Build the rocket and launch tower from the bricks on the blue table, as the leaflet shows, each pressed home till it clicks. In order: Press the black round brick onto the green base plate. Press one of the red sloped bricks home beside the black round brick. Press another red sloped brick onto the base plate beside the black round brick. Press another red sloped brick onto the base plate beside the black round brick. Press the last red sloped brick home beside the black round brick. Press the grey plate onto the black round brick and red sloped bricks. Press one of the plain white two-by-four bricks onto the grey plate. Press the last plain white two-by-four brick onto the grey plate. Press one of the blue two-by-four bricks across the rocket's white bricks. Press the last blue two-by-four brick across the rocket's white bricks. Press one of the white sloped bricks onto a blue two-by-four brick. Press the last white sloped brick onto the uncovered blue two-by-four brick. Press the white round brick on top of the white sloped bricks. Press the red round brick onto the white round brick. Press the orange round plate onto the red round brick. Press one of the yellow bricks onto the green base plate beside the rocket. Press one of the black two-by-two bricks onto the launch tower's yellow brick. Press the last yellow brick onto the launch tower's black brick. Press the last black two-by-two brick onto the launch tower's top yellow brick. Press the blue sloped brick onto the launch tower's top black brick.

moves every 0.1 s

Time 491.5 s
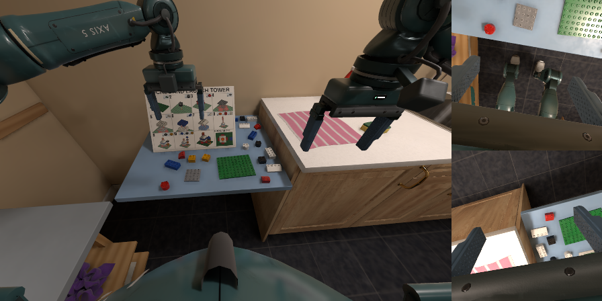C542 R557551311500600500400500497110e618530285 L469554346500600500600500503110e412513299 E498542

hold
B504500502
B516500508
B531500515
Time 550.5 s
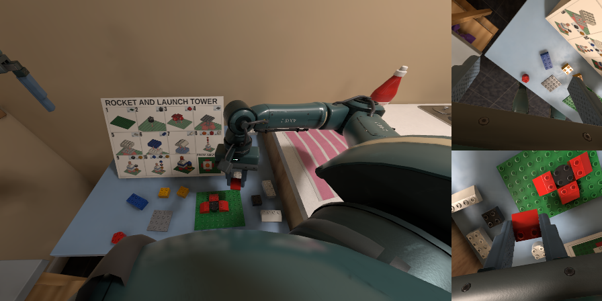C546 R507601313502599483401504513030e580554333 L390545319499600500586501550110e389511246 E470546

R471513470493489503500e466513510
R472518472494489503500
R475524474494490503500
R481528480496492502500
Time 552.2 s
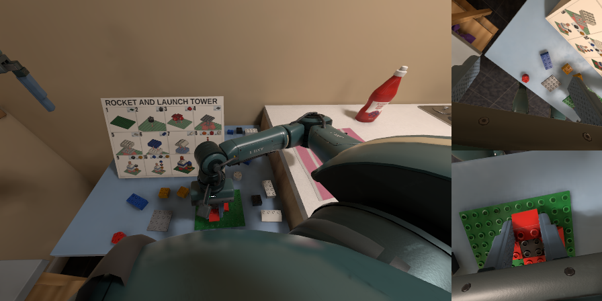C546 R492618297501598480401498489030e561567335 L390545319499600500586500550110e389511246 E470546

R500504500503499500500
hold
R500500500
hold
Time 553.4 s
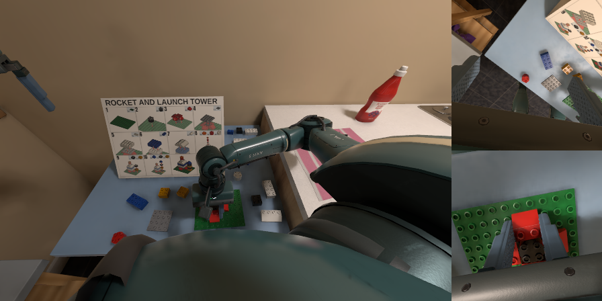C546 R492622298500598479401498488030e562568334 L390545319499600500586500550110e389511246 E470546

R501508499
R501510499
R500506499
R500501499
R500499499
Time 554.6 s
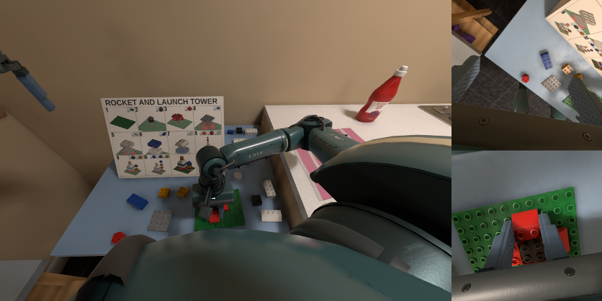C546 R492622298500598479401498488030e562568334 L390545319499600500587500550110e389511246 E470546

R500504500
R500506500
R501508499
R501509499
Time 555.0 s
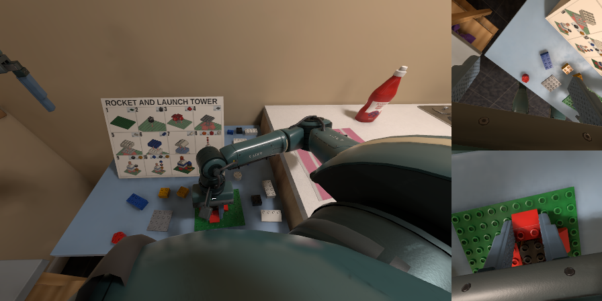C546 R492623298500598479401498488030e562568334 L390545319499600500587500550110e389511247 E470546

R501511499
R501514499
R502516499
R502517498
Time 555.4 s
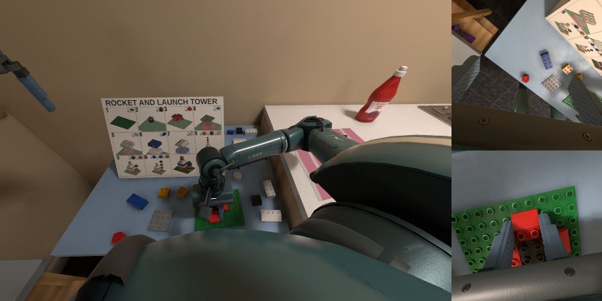C546 R492624298500598479401498488031e562569334 L390545319499600500587500550110e389511247 E470546

R502519497
R503521497
R500500500
hold
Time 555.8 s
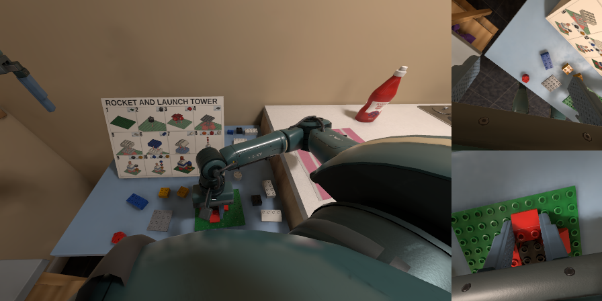C546 R492623298500598480401498488031e562568334 L390545319499600500586500550110e389511246 E470546

hold
hold
hold
R500500500
R500500499500499500514 L500501500
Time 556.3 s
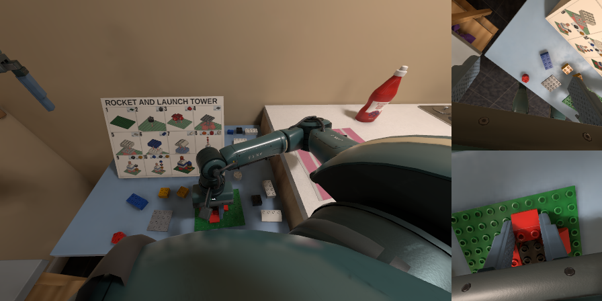C546 R492624298501598479401498488031e562569334 L390545319499600500587500550110e389511246 E470546

R500500499500499500507
hold
hold
R500494500
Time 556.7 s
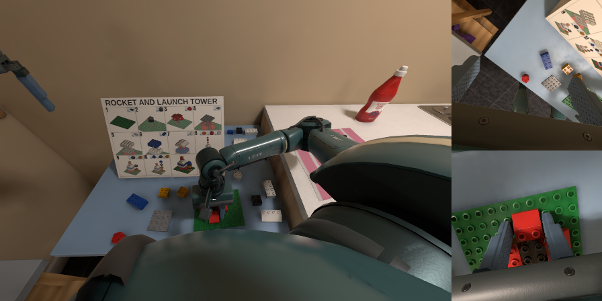C546 R492624298501598479401498487038e562569334 L390545319499600500587500550110e389511246 E470546

R500483500
R492473500501501500515
R479467500503503500500
R464472499505504499540
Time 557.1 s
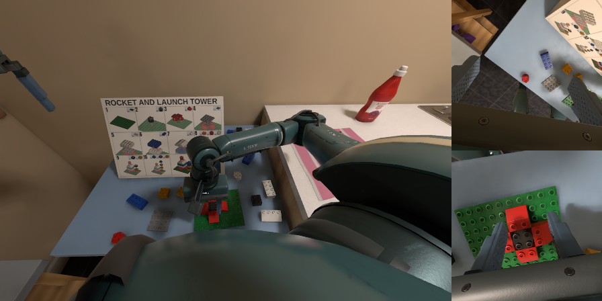C546 R486612298500598482401498490055e557565336 L390545319499600500586501550110e389511246 E470546

R450483498507506499532
R442493498508507499527
R439499498509507499500
R442505498508507500500
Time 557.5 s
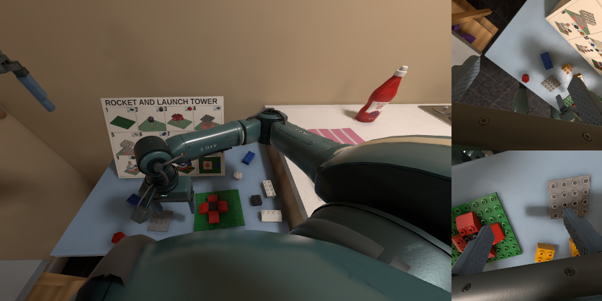C546 R466609297501600492400501498086e531564336 L390545319499600500586501550110e389511246 E470546

R448511498508506500500
R461516499506505501500
R477519500
R490517501502501501500
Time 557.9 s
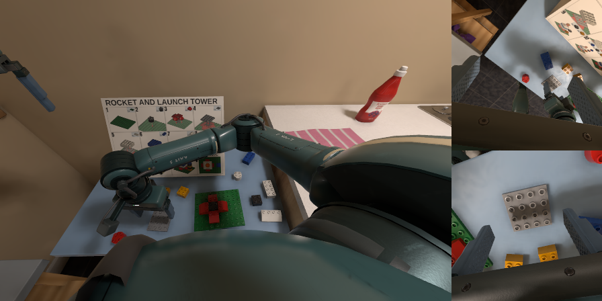C546 R449616296501600500400501505086e515564330 L390545319499600500586501550110e389511246 E470546

R497509500
hold
R501501500
hold
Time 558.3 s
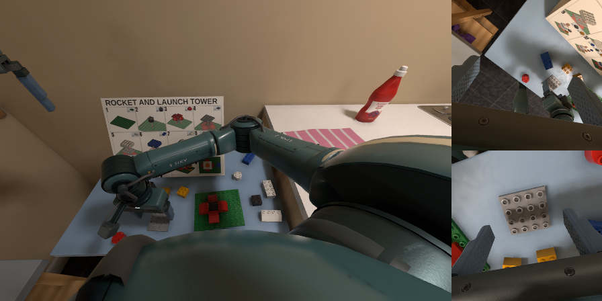C546 R448617296500600501400500505086e515565329 L390545319499600500587500550110e389511246 E470546

R500508500
R500521500
R500526500499500500490
R501520500
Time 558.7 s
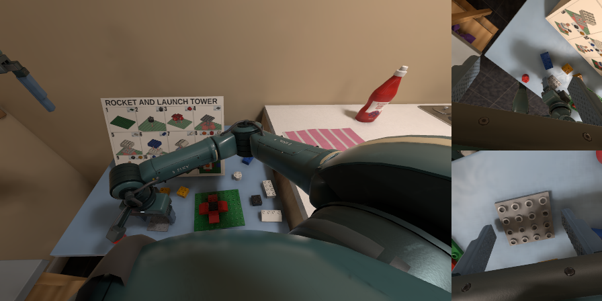C546 R448625296500600500400500505077e516568328 L390545319499600500587500550110e389511246 E470546

R500510500
hold
hold
R500500500500500500476
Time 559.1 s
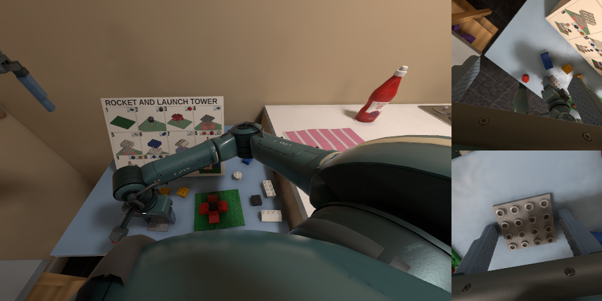C546 R448626296500600500400500505072e516569328 L390545319499600500586500550110e389511246 E470546

hold
hold
hold
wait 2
R501489500
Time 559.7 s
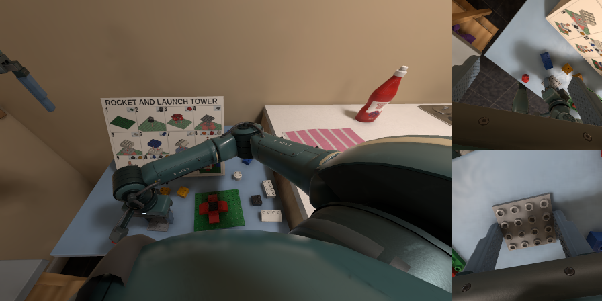C546 R448626296500600500400500505063e516569328 L390545319499600500586500550110e389511246 E470546

R503477501
R512466503501499500500
R525464506500497500500
R541472510500495499500
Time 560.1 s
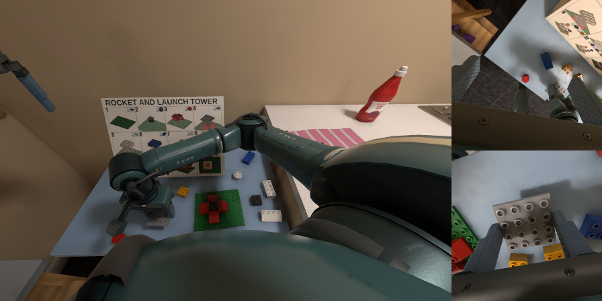C546 R454614297499600501400499503063e520563332 L390545319499600500586500550110e389511246 E470546

R553485512500494499500
R560494513500493499500
R561500513499493499500
R556506512499494499500
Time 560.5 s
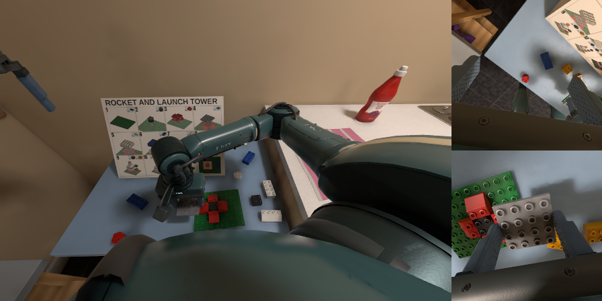C546 R476610303500600501400500494063e542560338 L390545319499600500587500550110e389511246 E470546

R547512510500495499500
R531517506500496499500
R517518503
R506512501
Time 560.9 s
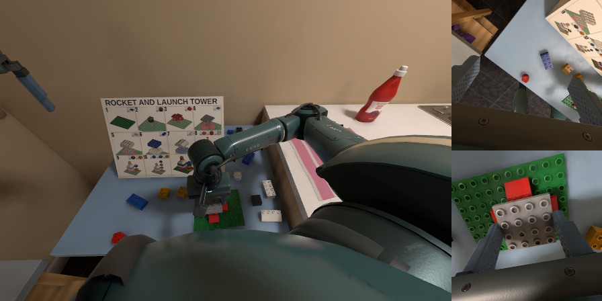C546 R490615306500600500401501488063e557561338 L390545319499600500587500550110e389511246 E470546

hold
hold
hold
R500501501
R500503500
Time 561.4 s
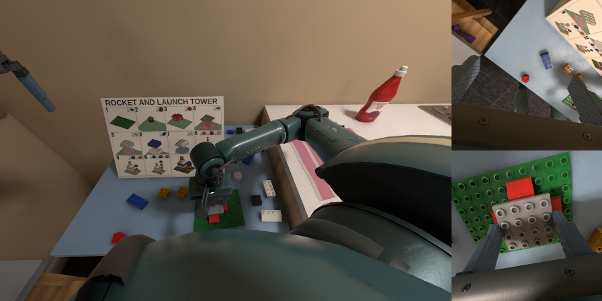C546 R491617306501600500401501488063e558562337 L390545319499600500586500550110e389511246 E470546

R500505500
R499505500
R500506500
R500506500
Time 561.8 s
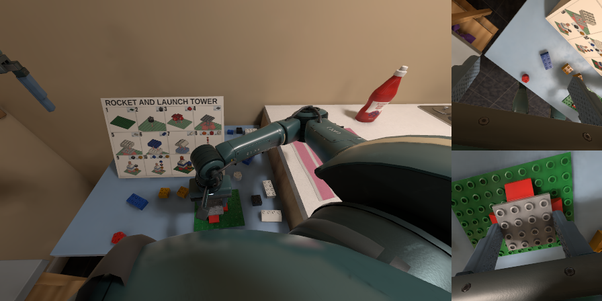C546 R491619306501600501401501488063e558563337 L390545319499600500586500550110e389511246 E470546

R501507500
R501509499
R501512499
R502514499
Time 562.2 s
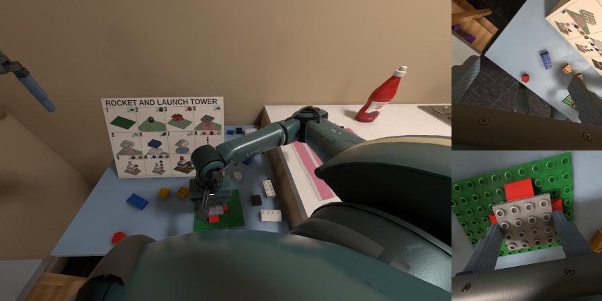C546 R491620306500600501401500488063e558563337 L390545319499600500587500550110e389511247 E470546

R502516499
R502518499
R502517498
R502519498
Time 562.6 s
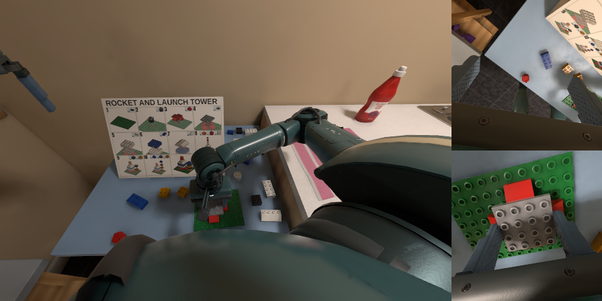C546 R491621306500600502401501488063e558563337 L390545319499600500586500550110e389511247 E470546

R500500501499500500500
R500500500
hold
hold
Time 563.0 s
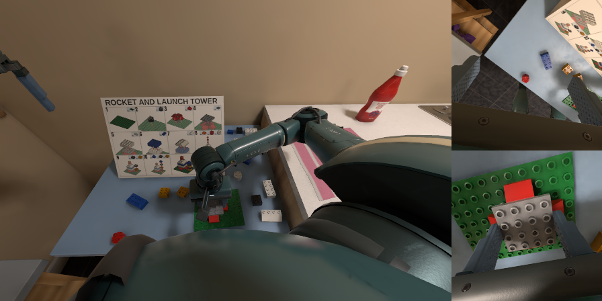C546 R491620306501600501401501488063e558563337 L390545319499600500586500550110e389511246 E470546

L500500500
hold
R500500500499500500514
R500500500499500500511
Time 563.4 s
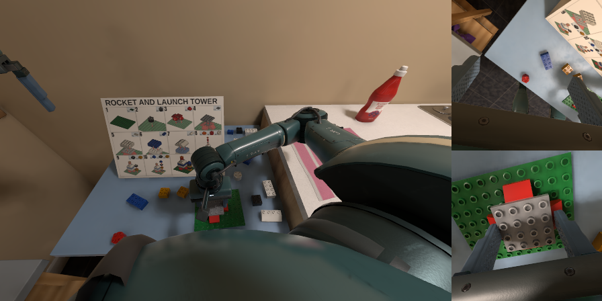C546 R491621306501600501401501488066e558563337 L390545319499600500587500550110e389511246 E470546

hold
hold
R501496501
R503486502
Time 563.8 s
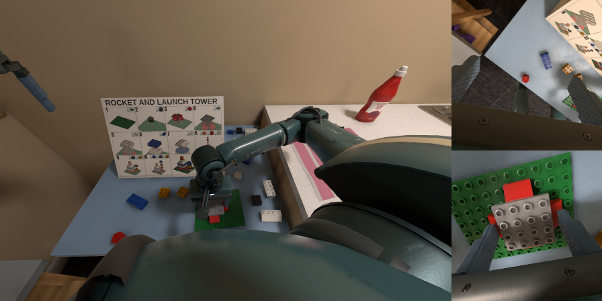C546 R491619306501600500401501488074e558563337 L390545319499600500587500550110e389511246 E470546

R509478509500503500500
R520477522500509499500
R529482535500514500492
R535490543500518500500
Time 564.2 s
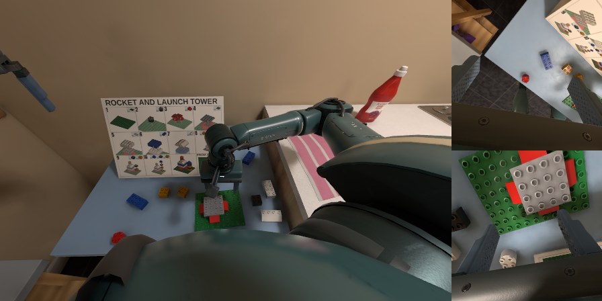C546 R498611314501600500400501500073e569557337 L390545319499600500586500550110e389511246 E470546

R537496548500520500487
R537501550500522499500
R535503551500523499496
R532505552500523500500
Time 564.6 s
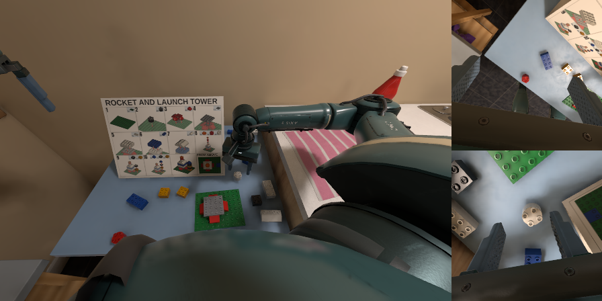C546 R515611337501600499406501534056e587551330 L390545319499600500587500550110e389511246 E470546

R530505554500524500500
R527506555500525500500
R524506555500526500500
R520506555501526499500
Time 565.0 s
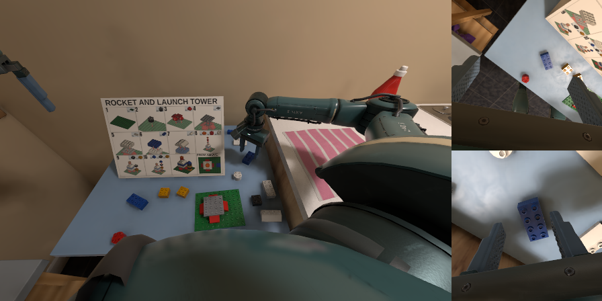C546 R526613360500600499424501566056e592550327 L390545319499600500587500550110e389511246 E470546

R517506556501527499503
R514505557500527499500e483500511
R512505557500528500496
R510505557501528500500
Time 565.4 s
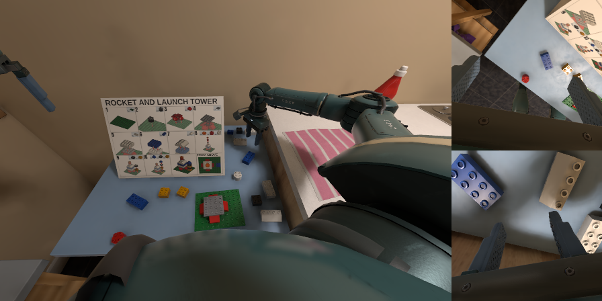C546 R532615380500600498451502587054e586551331 L390545319499600500586501550110e389511246 E470546

R507506556501528499500
R504505552501525499500
R502504545501522499500
R501503534501517499500
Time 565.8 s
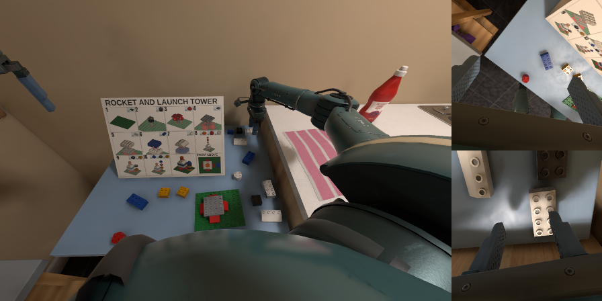C546 R535617403500600498489502599054e570553337 L390545319499600500586501550110e389511246 E470546

R499501521501511499500
R499500510
hold
hold
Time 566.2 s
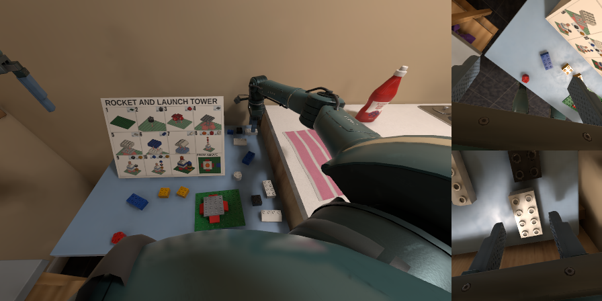C546 R535618407501600498496502600054e563553339 L390545319499600500586501550110e389511246 E470546

R498509501502500500500
R498518501502500500490
R499519500501499500500
R500512500
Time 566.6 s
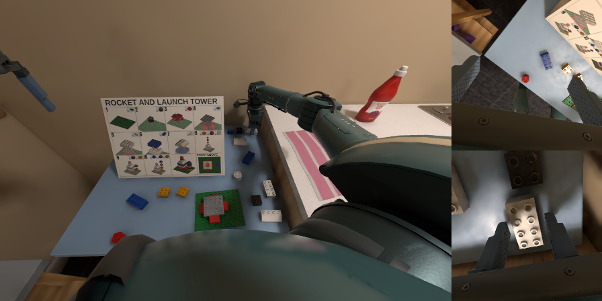C546 R535623407501600500496500600044e562555339 L390545319499600500587500550110e389511246 E470546

R500506500
hold
hold
R500500500500500500476
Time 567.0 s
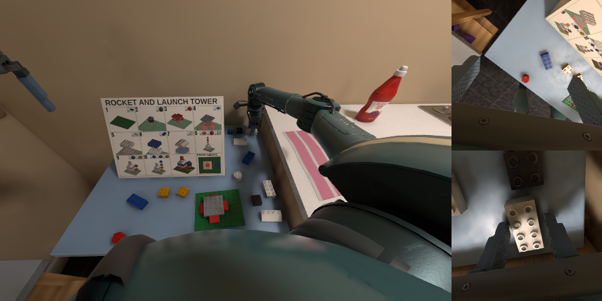C546 R535624407501600500495500600043e562556339 L390545319499600500587500550110e389511246 E470546

hold
hold
hold
hold
hold
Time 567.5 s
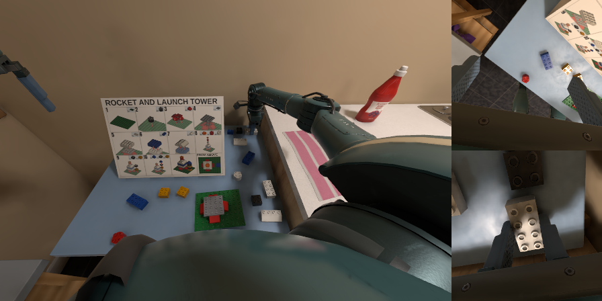C546 R535624407501600500495500600030e562556339 L390545319499600500587500550110e389511246 E470546

R500489498
R500477495
R501469482
R500469467
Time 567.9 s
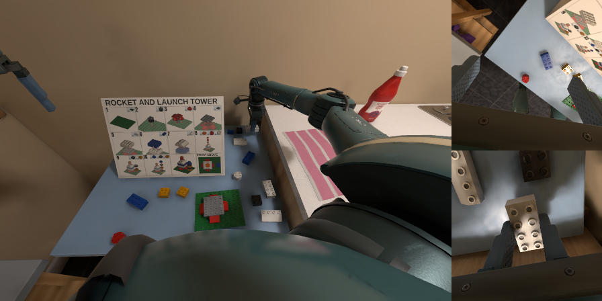C546 R535615402501600501495499600030e568553338 L390545319500600500586500550110e389511246 E470546

R500474452
R498482443
R495489438
R492493438499499501500
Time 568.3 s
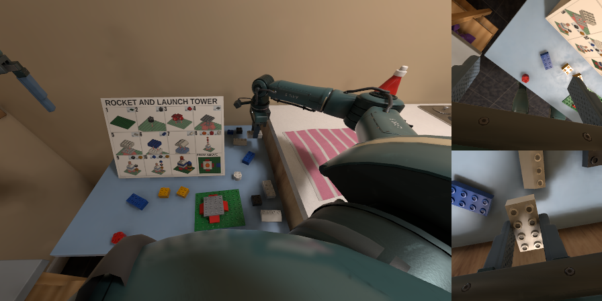C546 R534608383501600502495498600030e587549330 L390545319500600500587500550110e389511246 E470546

R489496438
R485498438499499500500
R480499439
R477500441499499500500
